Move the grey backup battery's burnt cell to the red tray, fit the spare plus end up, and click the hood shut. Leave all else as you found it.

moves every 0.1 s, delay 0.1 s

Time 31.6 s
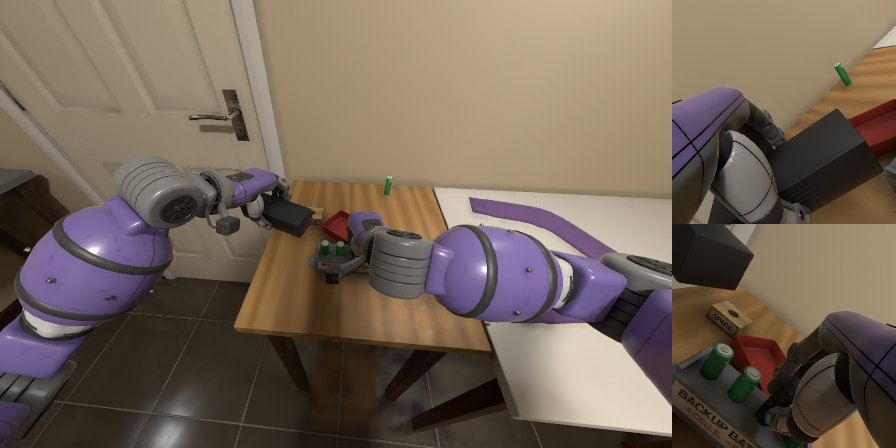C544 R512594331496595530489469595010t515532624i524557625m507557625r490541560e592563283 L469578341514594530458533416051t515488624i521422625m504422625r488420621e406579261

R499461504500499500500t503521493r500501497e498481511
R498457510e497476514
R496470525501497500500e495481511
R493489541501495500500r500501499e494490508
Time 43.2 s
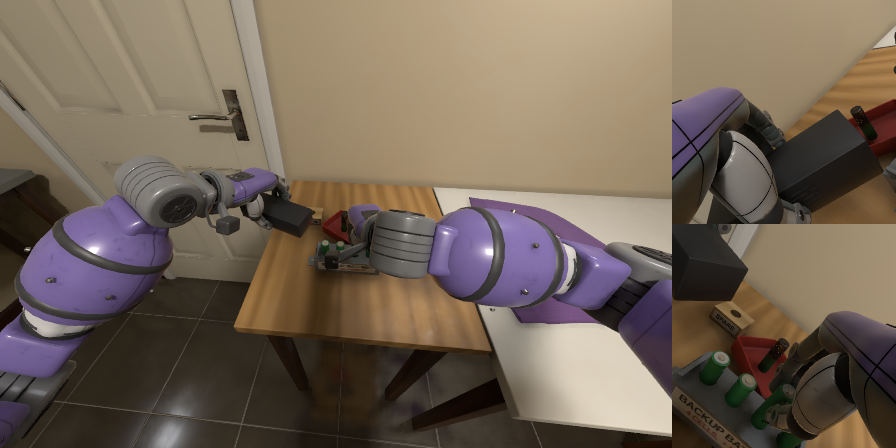C544 R512591331497597523488476596010t515534624i523559626m506559625r490543556e591560285 L469578341514594530458533416051t515488624i521422626m504422625r487421621e406579261

R500506500t501520493
R500506500
R500506500
R500506500e500499500
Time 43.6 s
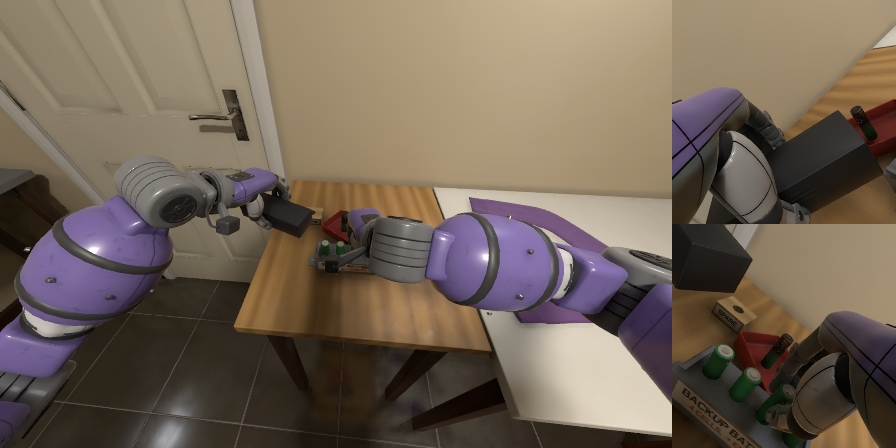C544 R512594331497597523488476596010t515534624i523559626m506559625r490543556e592562284 L469578341514594530458533416051t514488624i521423626m504422625r487421621e406579261

R500506500
R500505500
R500505499
hold
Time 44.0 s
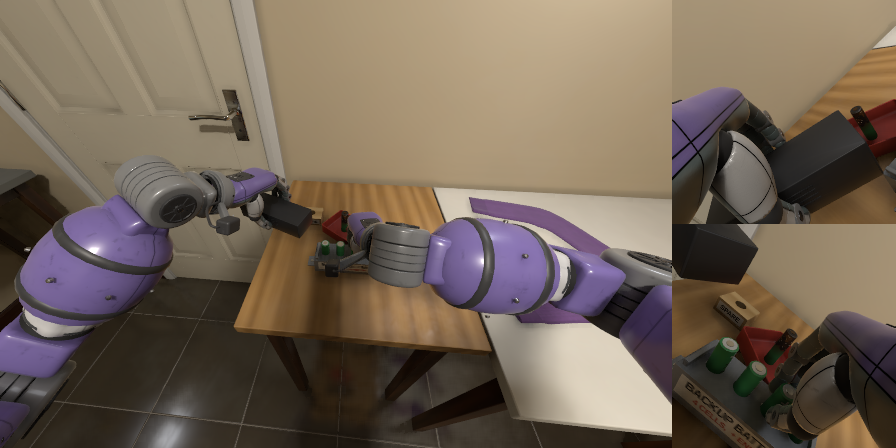C544 R512597331497597523488477596010t515534624i523559626m506559625r490543556e592562284 L469578341514594530458533416051t514488624i521423626m504422625r487421621e406579261

hold
R500500500
hold
Rt500511497i499493498m500495498
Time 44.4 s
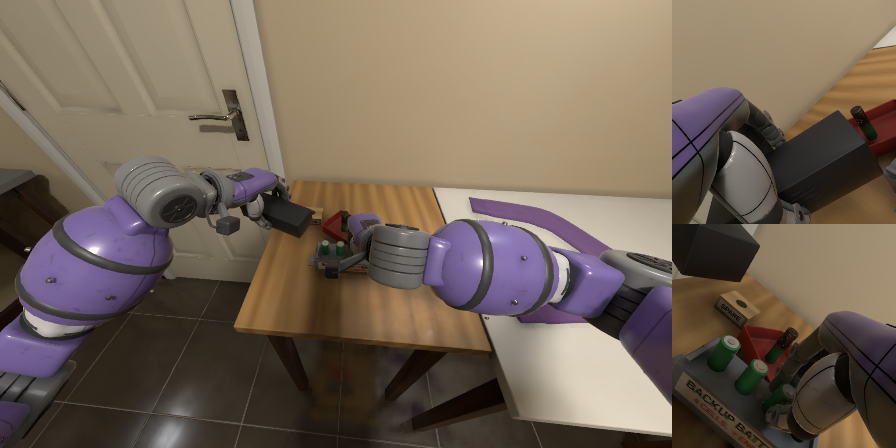C544 R512597331497597523488476596010t515534624i523559626m506559625r490543556e592562283 L469578341514594530458533416051t514488624i521423626m504422625r487421621e406579261

Rt500501500i500499500m500499500
R500499500t500499500i500501500m500501500 Lt501468493
Rt500499500i500502500m500502500
Rt500499500i500502500m500502500
Rt500498500i500502500m500503500
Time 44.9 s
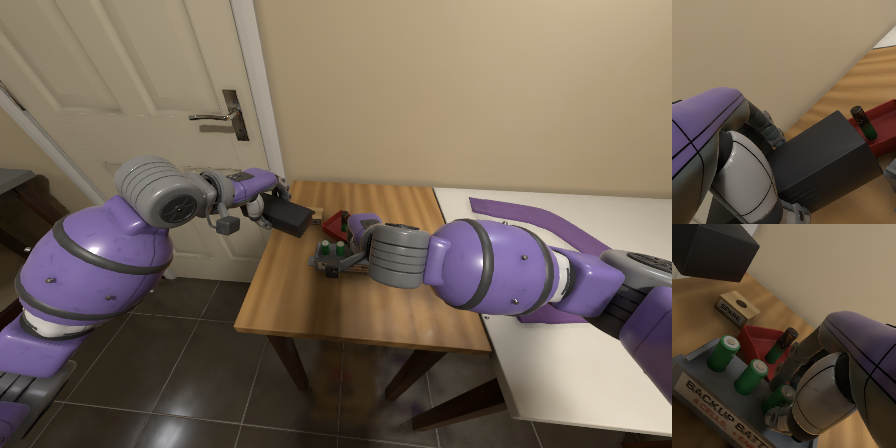C544 R512597331497597523488477596014t515531625i523561626m506560625r490543556e592562283 L469578341514594530458533416051t514488624i521423626m504422625r487421621e406579261

Rt500493500i500508500m500508500r500499503
Rt501491500i500510500m500510500r500498506
R500495500m500508500r500497507
R500485500r500498506
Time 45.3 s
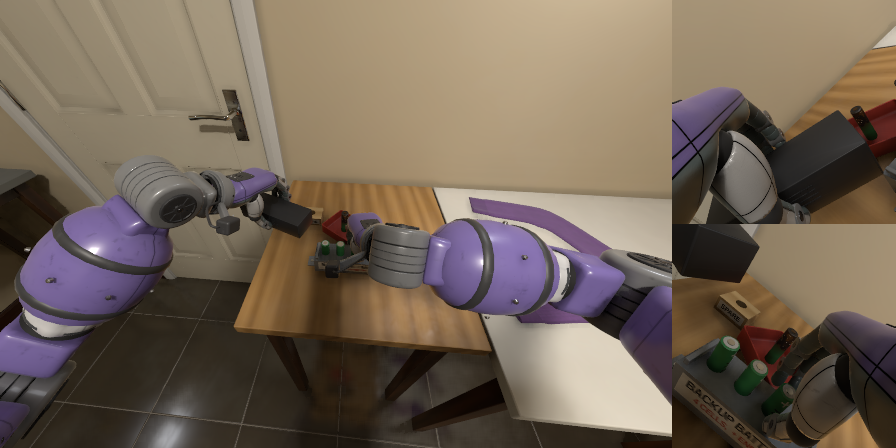C544 R512597331497597523488477596027t515525625i523568626m506568625r490542559e592562283 L469578341514594530458533416051t514488624i521423626m504422625r487421621e406579261

R501474500m500502500r500499504
R502465500500500499500
R511463501500501499500e506479505
R525468503501503500500i500500499r500500501e518479496
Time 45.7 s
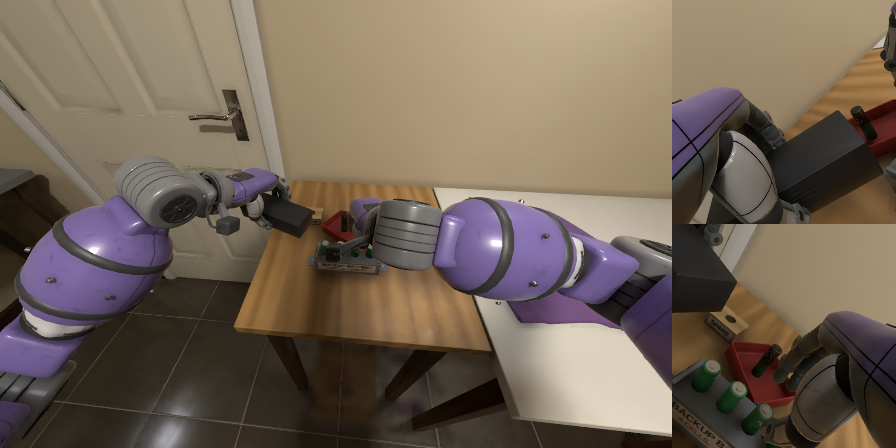C544 R513585331497597524488476596035t515522625i523572626m506572625r490540565e592559285 L469578341514594530458533416051t514488624i521423626m504422625r487421621e406579261

R539477506502506500500e529483485 L505500499500499500500
R546485507502507500500e533486477 L515500496500496500500t502467492
R549490508502507500500e534486472 L527500493499493499500
R550492508501506500500 L536500491499491499500
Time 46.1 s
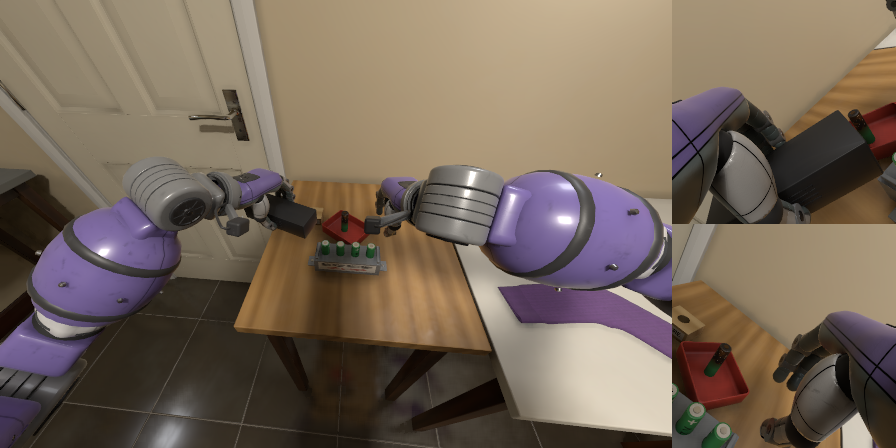C544 R529577333499597526496474596036t515522625i523572625m506572625r490540566e602551281 L473578341514594530461533414051t515488624i521422626m504422625r487421621e408580262

R550492506502506500500 L543500490499489500500
R550491503502507500500 L547499488499487500500
R547492499502507500500 L550500487499486499500
R543493497501506500500 L553500487499486499500e556506519
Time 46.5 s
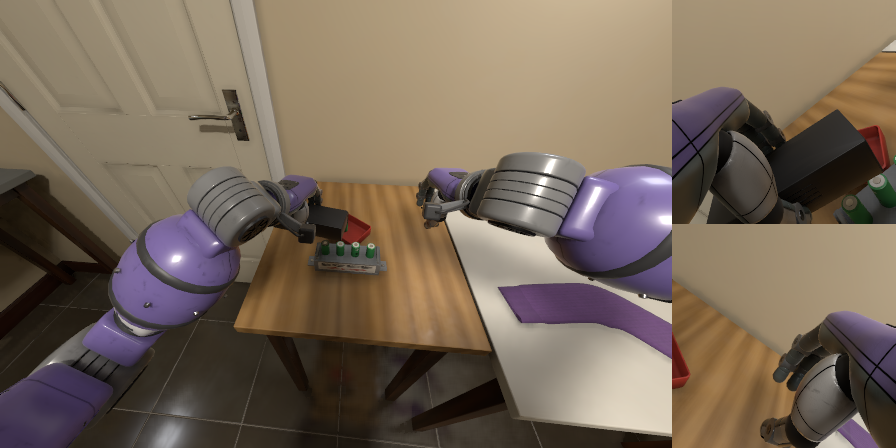C544 R549573335501596528505472596036t515522625i523572625m506572625r490540566e614546267 L491578336510595530476532408051t515488624i520422626m504422625r487421621e424585269

R535494496501504500500 L547507488499488499500e542498517
R528495496501504500500 L535519491499491500500e524500508
R518496497 L519528495499495500500e509506496
R508498499 L507529498e500510490
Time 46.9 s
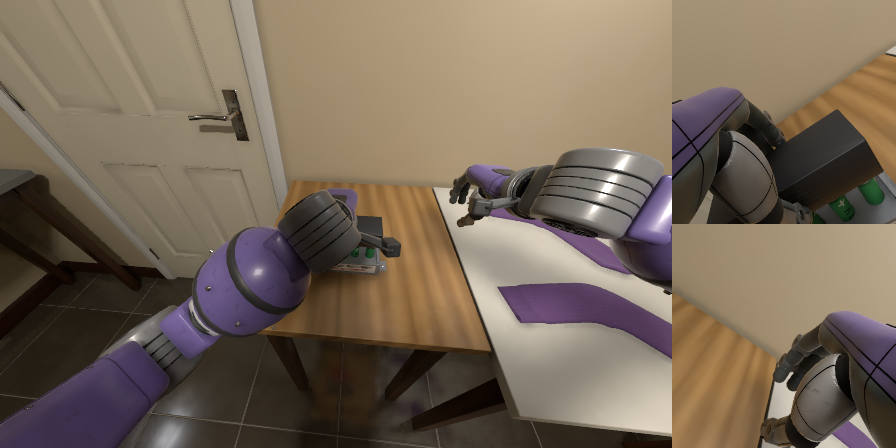C544 R563571334503595530511470595036t515522625i523572625m506572625r490540566e622540255 L507584332506595530491531405051t515488624i521422626m504422625r487421621e441586275

L501524500
L499517500
L500509500
hold
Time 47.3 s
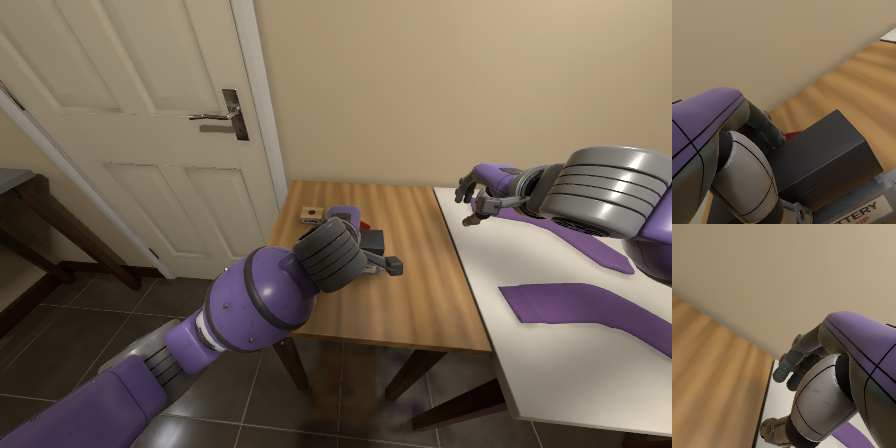C544 R564570334503595530511470595036t515522625i523572625m506572625r490540566e623539253 L508592332506595530491530405051t515488624i521422626m504422625r487421621e440589272

hold
hold
L500502501
L500505501500501501500
L500507500
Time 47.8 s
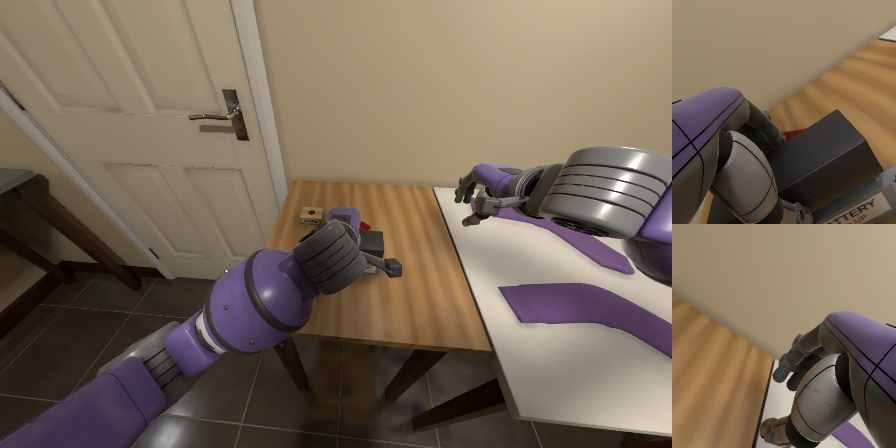C544 R564570334503595530511470595036t515522625i523572625m506572625r490540566e623539253 L508593332506595530491531405051t515488624i521422626m504422625r487421621e440590271

L500507500
L500508500
L500509500
L500511500
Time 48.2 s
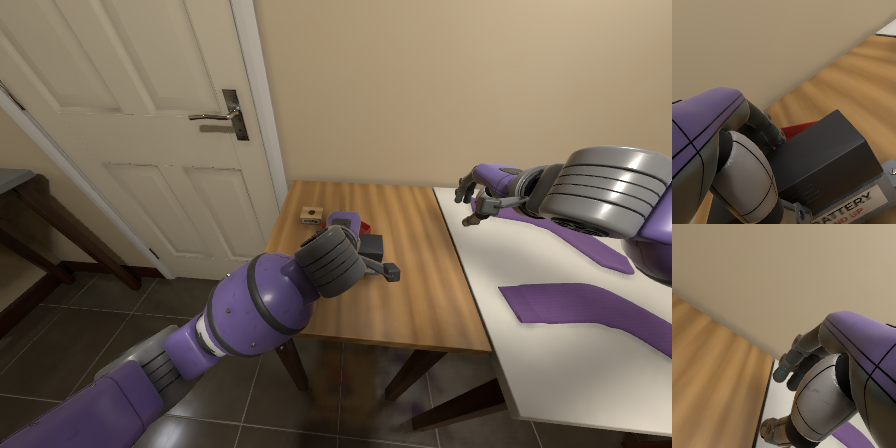C544 R564570334503595530511470595036t515522625i523572625m506572625r490540566e623539253 L509596332505595530490530405051t515488624i521422626m504422625r487421621e439590270

L500514500t500468493i500517497
L500514500
L500512501t502469494i500519496r500504500
L500507501
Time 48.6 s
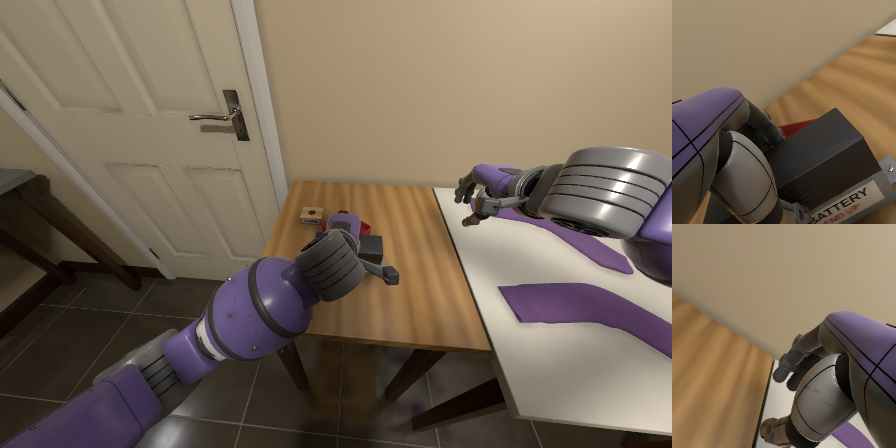C544 R564570334503595530511470595036t515522625i523572625m506572625r490540566e623539254 L509597332506595531490531405051t515487624i520421626m504421625r487420621e439591269

L500502501
L500499501
L500497501
hold
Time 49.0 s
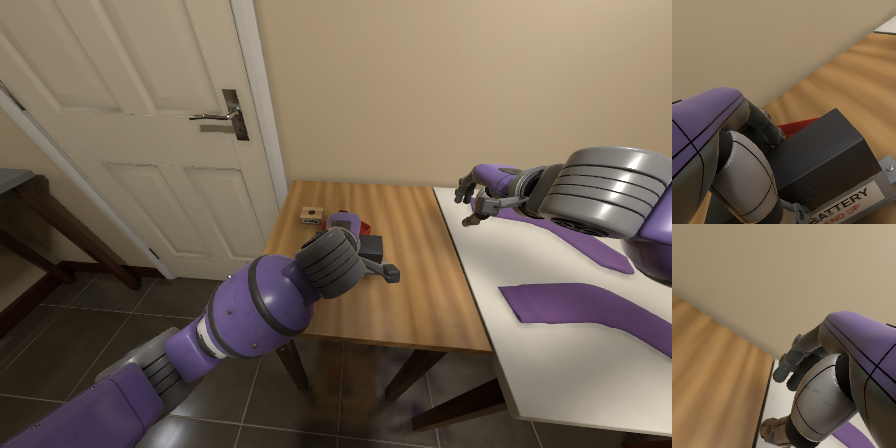C544 R564570334503595530511470595036t515522625i523572625m506572625r490540566e623539253 L509596332505596529490530405051t515487624i521422626m504421625r487420621e440591269

L500497500502500500500
hold
L500498500
Lt501475496i500513498m500507499r500503500
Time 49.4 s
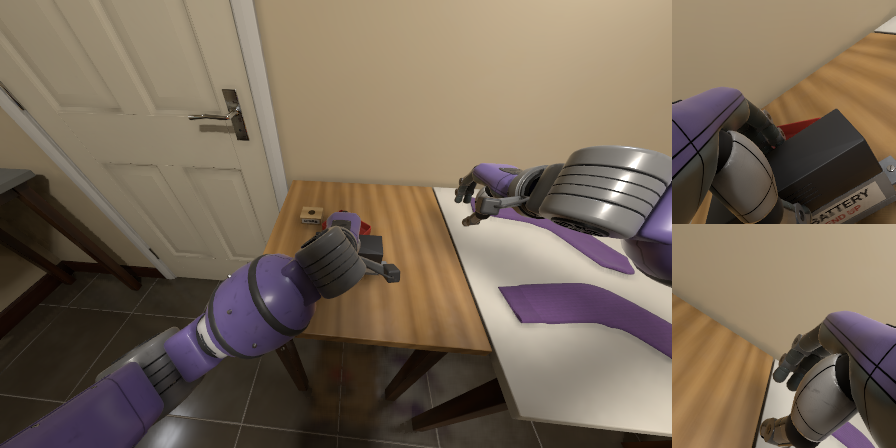C544 R564570334503595530511470595036t515522625i523572625m506572625r490540566e623539253 L509596332505595529490530405051t515488624i521422626m504422625r487421622e440591269

Lt500491500i500504500m500502500r500501500
L500499500t500501500i500499500m500499500r500499500
Lt500501500i500499500m500499500r500498500
Lt500501500i500498500m500498500r500498500
Lt500501500i500498500m500497500r500497500
L500499500t500504500i500494500m500494500r500494500
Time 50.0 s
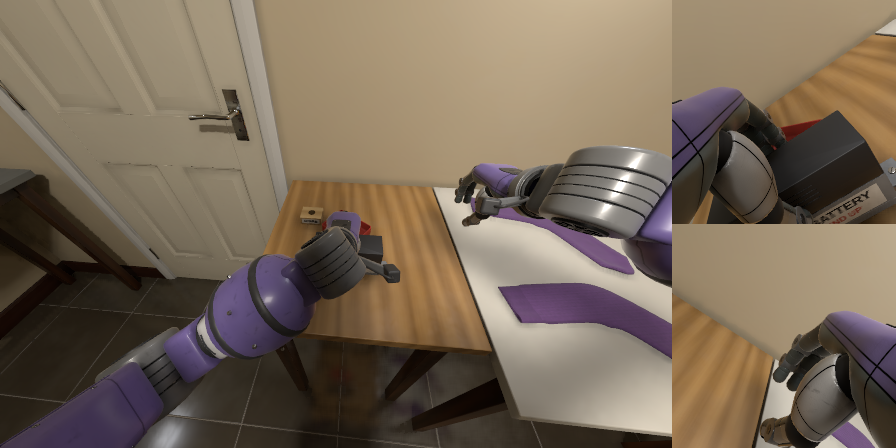C544 R564570334503595530511470595036t515522625i523572625m506572625r490540566e623539253 L509596332505595530490531405056t515491624i521420626m504420626r487419622e440591269

L500492500t500508500i500490500m500490500r500490500e499495506
L500482500t500506500r500493500
L498472500t500503500
L495465502
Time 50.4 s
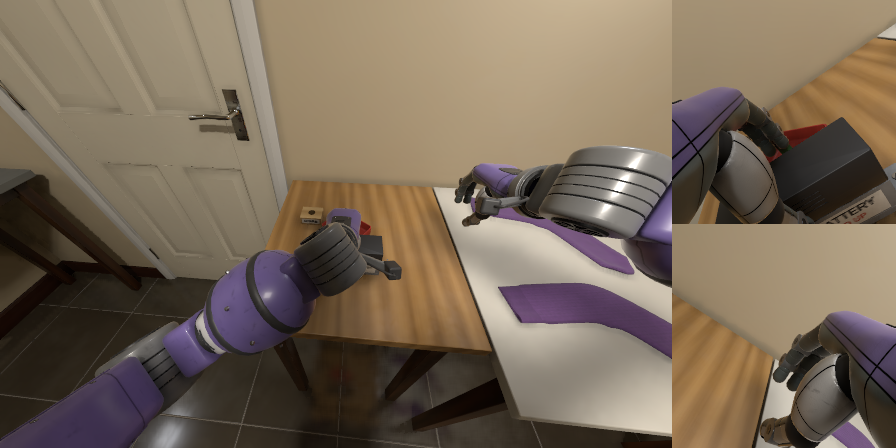C544 R564570334503595530511470595036t515522625i523572625m506572625r490540566e623539253 L509592332505595531490531405071t515497625i521411626m504411626r487410622e440589271

L483464506t500499500
L470465510
L463472512e476484508
L465478512
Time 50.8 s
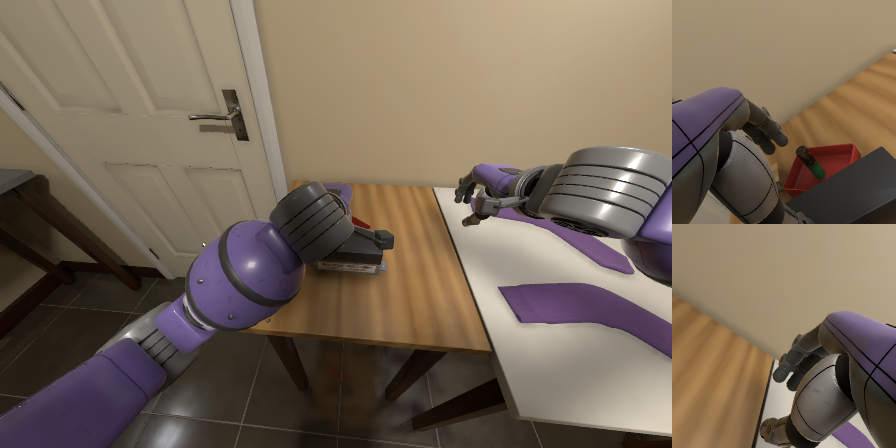C544 R564570334503595530511470595036t515522625i523572625m506572625r490540566e623539253 L502578334505595531490531405072t515497624i521410626m504410626r487410622e438584277

L472485510
L479489508
L489494504
hold
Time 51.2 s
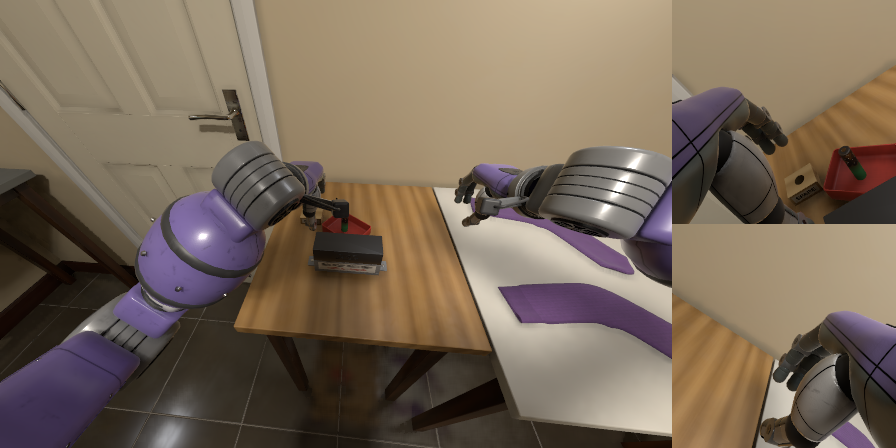C544 R564570334503595530511470595036t515522625i523572625m506572625r490540566e623539253 L490571338505595530490531405072t515497624i521410626m504410626r487410622e430580278

L500500500
hold
hold
hold
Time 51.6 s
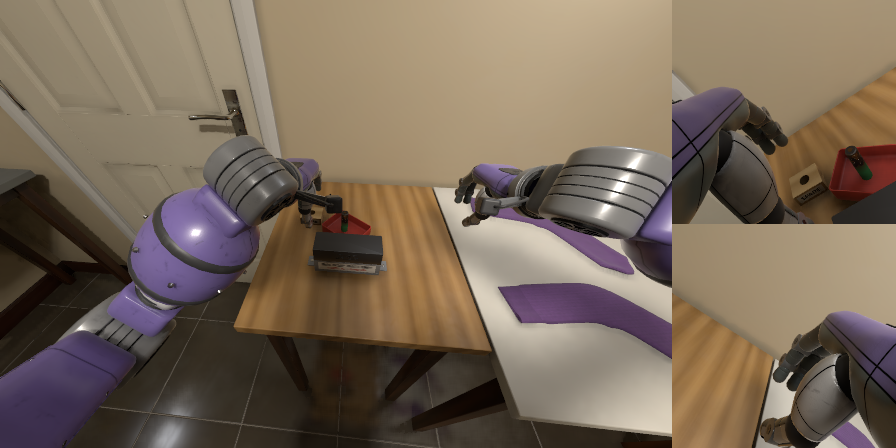C544 R564570334503595530511470595036t515522625i523572625m506572625r490540566e623539253 L489571339505595530490531405072t515497624i521410626m504410626r487410622e430579278

hold
hold
hold
hold
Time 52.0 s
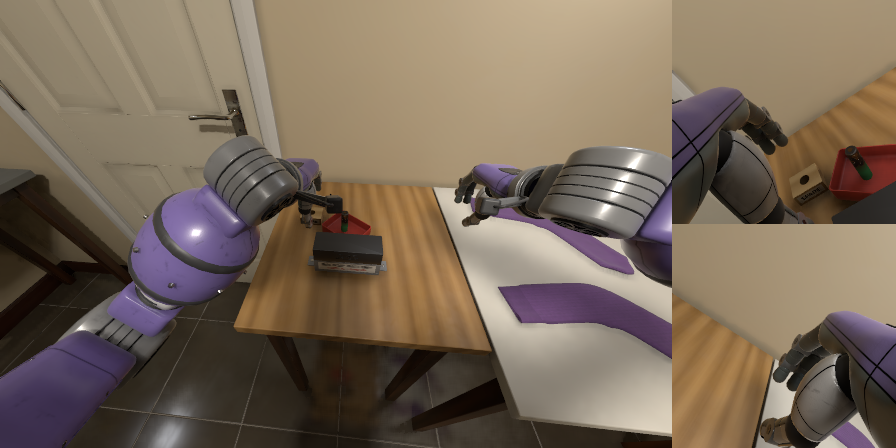C544 R564570334503595530511470595036t515522625i523572625m506572625r490540566e623539253 L489571339505595530490531405072t515497624i521410626m504410626r487410622e430579278

done
